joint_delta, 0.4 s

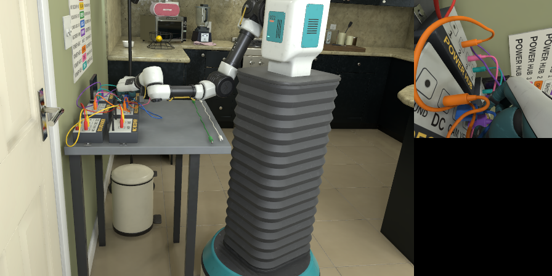R joints 20 6 74 -55 -75 31, 491 -432 922, -25 -63 -73, 79 -57 22, 6, tips 9 32 124, 16 60 127, 7 46 63, -10 43 55, -22 42 50. Torso joints 415. Base. Camera 1111 1053 1338, -55 -76 -34, -82 56 6

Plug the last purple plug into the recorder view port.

R492500487502505513494t509534485i507463481m500500500r500500500l501499501 B500500500
